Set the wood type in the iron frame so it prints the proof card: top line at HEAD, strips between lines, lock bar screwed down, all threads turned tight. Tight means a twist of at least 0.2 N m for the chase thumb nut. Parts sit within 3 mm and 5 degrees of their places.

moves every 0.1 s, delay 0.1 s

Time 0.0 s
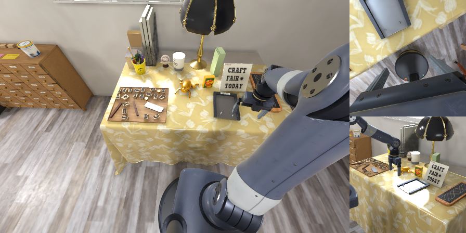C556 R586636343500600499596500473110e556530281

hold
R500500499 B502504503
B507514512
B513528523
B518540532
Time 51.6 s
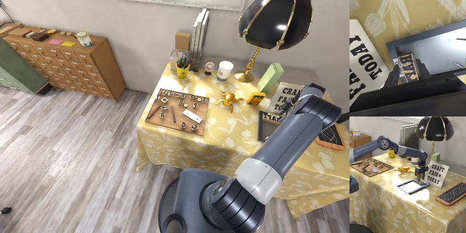C556 R660675364500600500469500405054e604583311

R452498496500478499500
R442499494500473499500
R437499493500472500500
R435499493499471501500
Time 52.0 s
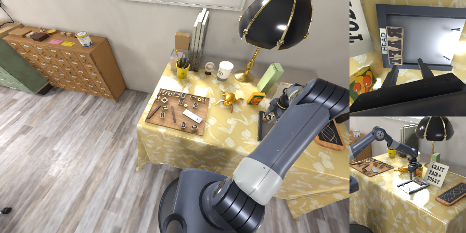C556 R640675363501600501501501400054e596570310

R435499494499470500500
R433499493500470500500
R435499493500471501500
R436500493499471501500
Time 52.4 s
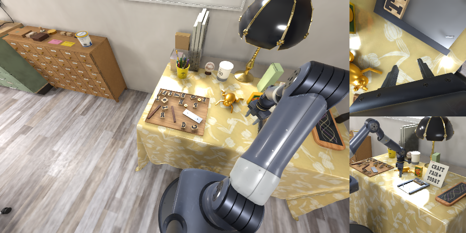C556 R611675360501600500545500411054e581556310

R434500493499470500500
R434499493500470500500
R436499494500471501500
R435500494500470501500
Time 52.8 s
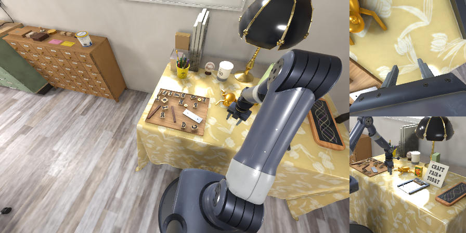C556 R579675357501600500583499445054e563548310

R435500493500470501500
R435499493500471501500
R438499494500472500500
R441499494500473500500
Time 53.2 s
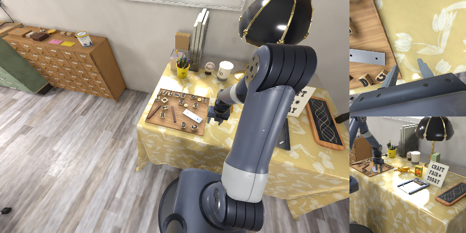C556 R551675354501600500599499487054e547544309

R448500495500476501500
R458500496500481501500
R469499497500486501500
R479499498500491501500
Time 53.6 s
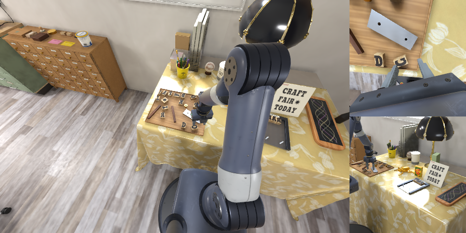C556 R532675352501600500598499518054e537544308

R489502499500495501500
R496505499
R499506499
R501504499500500500500
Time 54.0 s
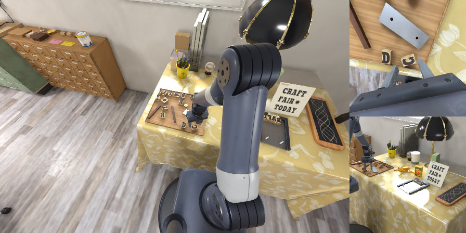C556 R529676352500600500598500522054e535545309

R501502500
hold
hold
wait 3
R502500499
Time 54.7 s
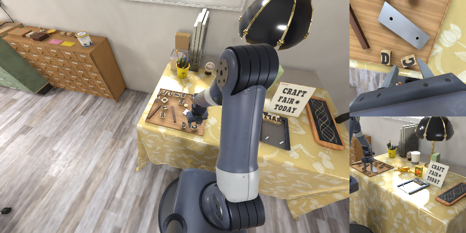C556 R529677352500600500597500522054e535545310

hold
hold
hold
R501503499
R502507498500501500500
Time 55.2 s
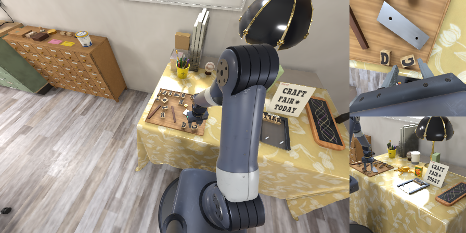C556 R529678352500600500597500522054e535546311

R503511498
R502513499
R501510499
R500505499
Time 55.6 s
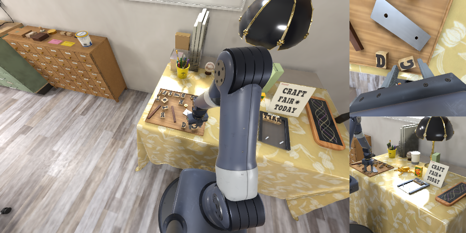C556 R530682351500600500598500521054e535548313

R501502499
hold
hold
R500499499500500500481
hold
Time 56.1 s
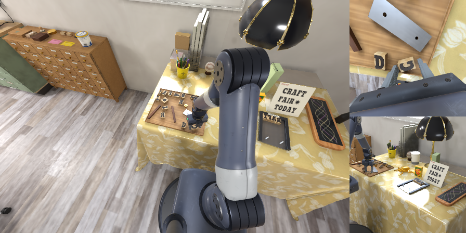C556 R530683351500600500598500521054e535549314

hold
hold
hold
hold
R501493499
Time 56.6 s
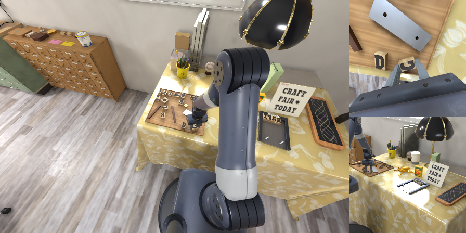C556 R530683351500600500598500521041e535549314

R501486500
R503475499
R507468500500499500500
R520475500500496500500
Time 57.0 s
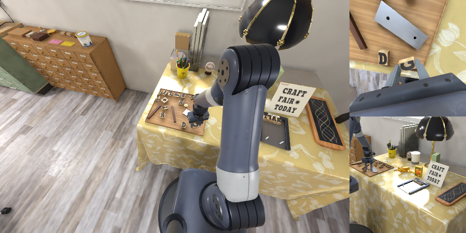C556 R531674351500600500598500522041e536543308

R535488502500493500500
R551496503500491500500
R562499504500489500500
R567500504500487499500
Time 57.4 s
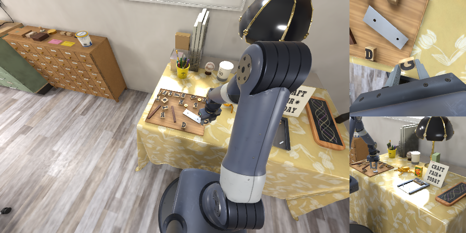C556 R551671353499600500594501535041e548542306

R569500504500486499500
R570499504500487499500
R569500503500487499500
R569500503500487499500
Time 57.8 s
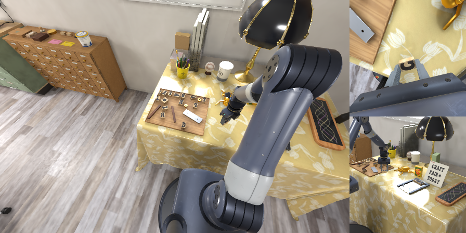C556 R577671355499600500586501551041e560544307

R568500503500487499500
R568500504500487499500
R568500504500487499500
R568499504500486499500
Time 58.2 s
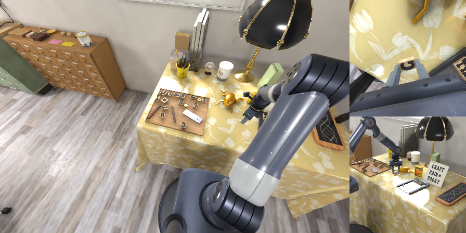C556 R611671357499600499572501569041e579552307

R568499504501486499500
R568500504501487499500
R567500503500487499500
R565499503500487499500
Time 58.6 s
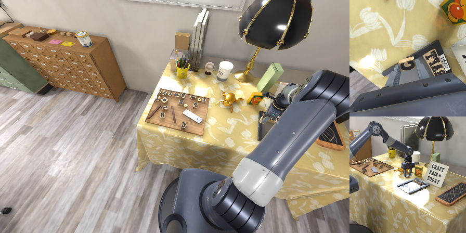C556 R640671359499600500557501582041e594564308

R563499504500488499500
R555500503500490499500
R545500502501491499500
R533499502501493499500
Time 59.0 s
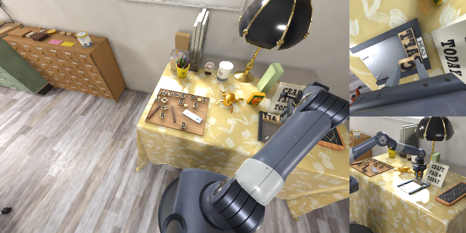C556 R663671360500600499544501590041e604578308

R523500501500495500500
R512505500
R505508500
R501507500
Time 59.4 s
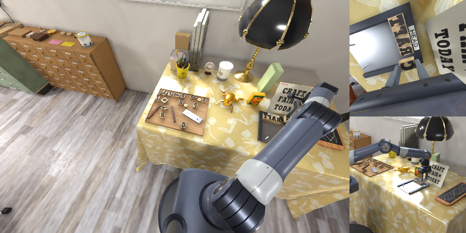C556 R672673361499600500538501592041e610592309

R500506500
R499503500
hold
hold
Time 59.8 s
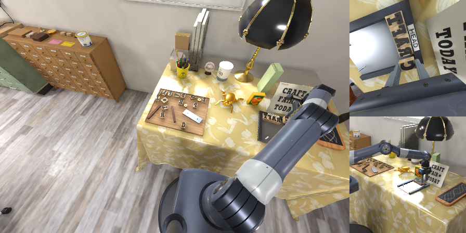C556 R672675361500600500538501592041e610593309

hold
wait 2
R498499499
hold
hold
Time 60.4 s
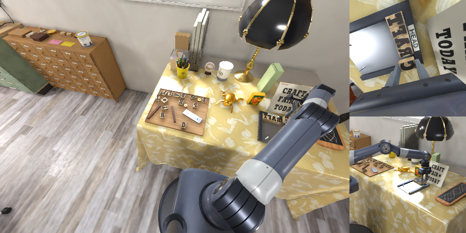C556 R672675361500600500538500592041e610593309

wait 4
R500502499
R501505499
R501506499
R500505499
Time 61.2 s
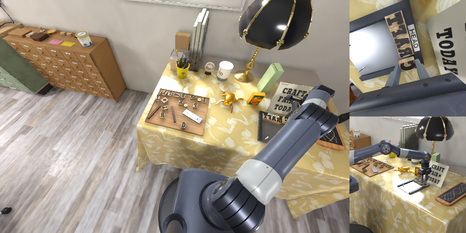C556 R672677361499600499538501592041e611594309

R498503500
R497503500
R497504500
R499506499
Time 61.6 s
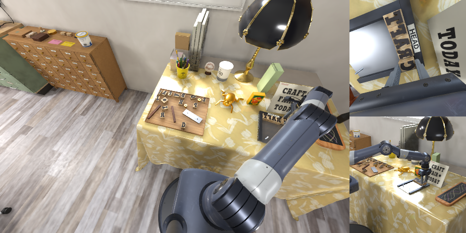C556 R672679362500600500538501592041e610595309

R500508499
R500508499
R500505501
R501501502
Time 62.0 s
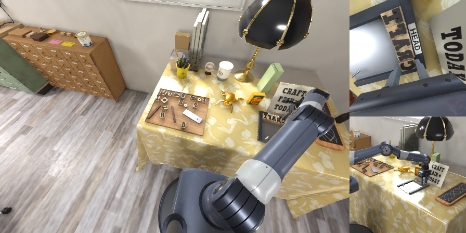C556 R672682362500600500538501592041e611598310

hold
R500499500
hold
hold
R499498499500500499510
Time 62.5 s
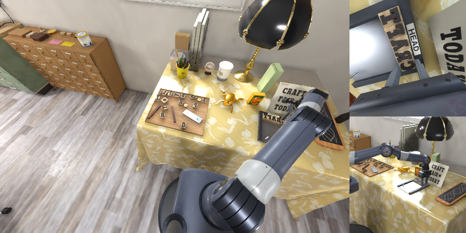C556 R672683362499600500538501592041e611599310

R499498499500500499505
hold
R499498499
R499493499
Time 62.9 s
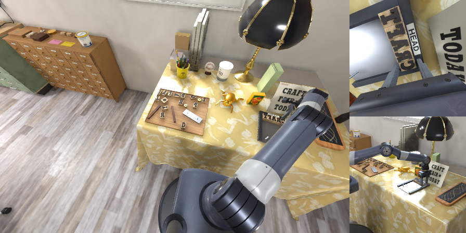C556 R672682362500600500538500592051e611598310

R499488499
R497483500501499500500
R493481501501498500481
R480488502500496500500
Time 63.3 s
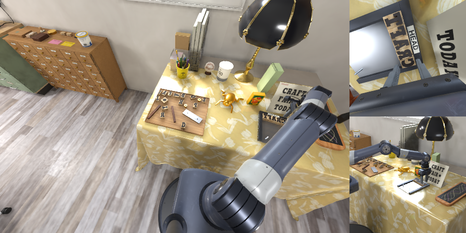C556 R671677362500600500537500593042e610594310

R466494504500494500500
R452498506500491500500
R442498507500489500500
R436499507500488500500
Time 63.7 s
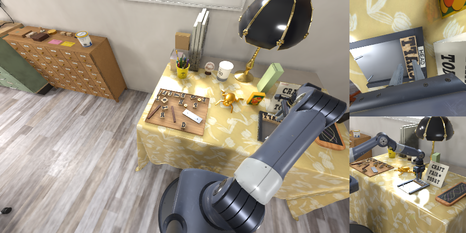C556 R651675365500600500524500597027e599576311

R436499507500488500500
R436499507499488501500
R436499508499488501500
R436499508500488500500
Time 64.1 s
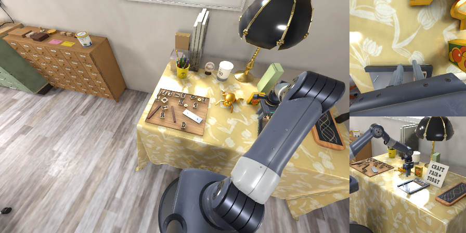C556 R622675369500600500506500600027e585564314

R436499507500488500500
R435499507500488501500
R435499508500488501500
R436499508500488501500
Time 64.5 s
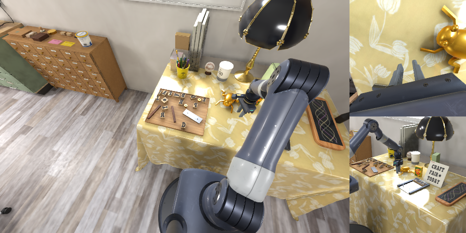C556 R594675372501600500487500599027e570557317

R434499508500488501500
R435499507500488501500
R436499508501488500500
R435500508500488500500
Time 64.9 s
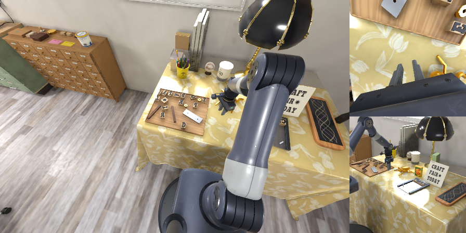C556 R566675376501600500469500595027e555554319

R435500507500488501500
R437499507500488501500
R436499507500488501500
R436499507500488501500
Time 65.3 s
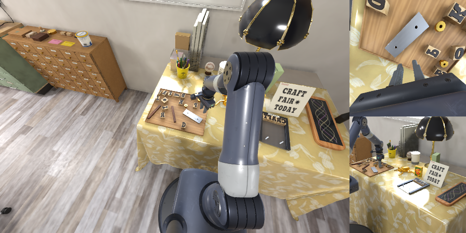C556 R537675379500600500452501588027e540555321

R436499508500488501500
R436499507500488500500
R436500507501488500500
R437499507501488501500
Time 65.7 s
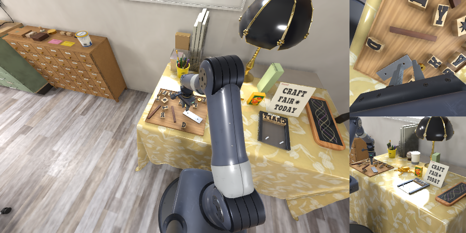C556 R512675382501600500438501579027e528559322

R436499507500487501500
R438499507500488501500
R442499506500489501500
R450499505500490501500
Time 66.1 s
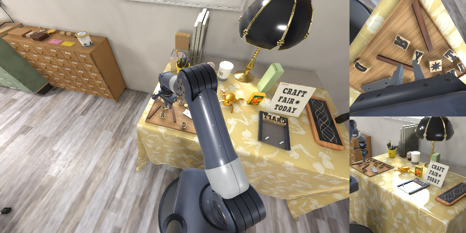C556 R485675386500600500425501566027e514566323

R458499504500492501500
R470499503501494500500
R480500502501496500500
R490502501
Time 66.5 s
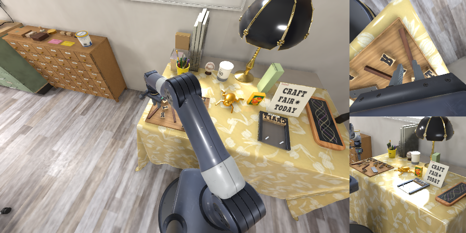C556 R467675388501600500418500557027e503575323

R496504500
R499505499
R500504499
hold
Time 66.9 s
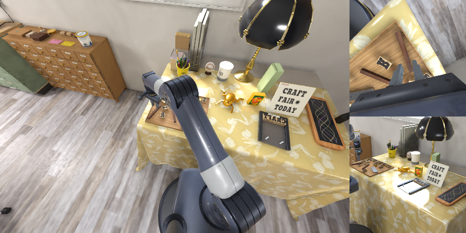C556 R466677388500600500418500557027e502577324

hold
R501499499
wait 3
R502499499
hold
hold
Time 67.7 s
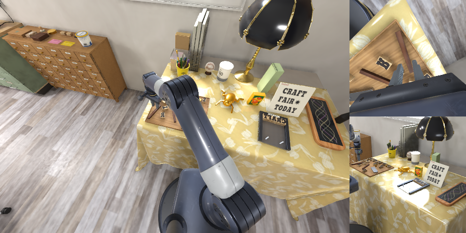C556 R466677388500600500418500557027e503577324

hold
R501500499
R501503498500499500500
R501509498
R501514499
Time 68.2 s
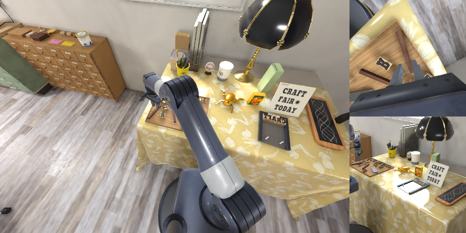C556 R467679388500600500417500556027e502578324

R501516499
R501515499
R500510499
R500505499
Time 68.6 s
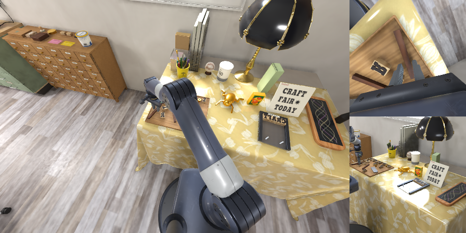C556 R467685388500600500417500556027e502581326

hold
hold
R501499499500500500482
hold
hold
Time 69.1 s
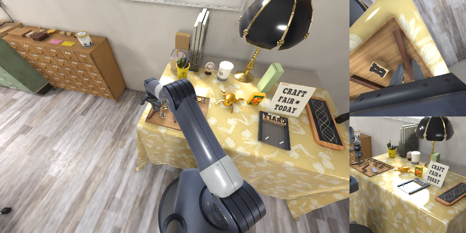C556 R467686388500600500417500556026e502582326

hold
hold
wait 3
R500493499
R501485499
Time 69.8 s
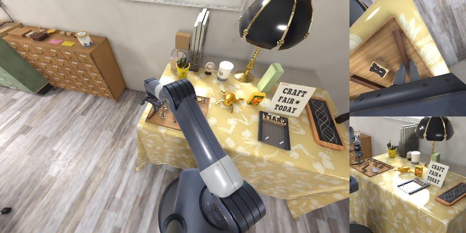C556 R467686388500600500417500556014e502582326

R503475499
R507469498500501500500
R518475496500504500500
R532487494500506500500
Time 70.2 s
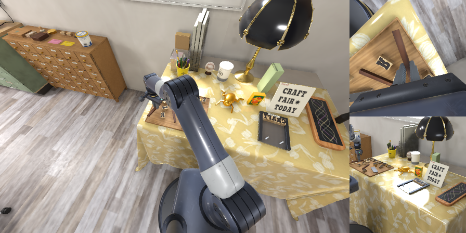C556 R469676388500600500418500557014e505573323

R547495492500509500500
R558498490500512500500
R564499488500513500500
R566499488500513500500
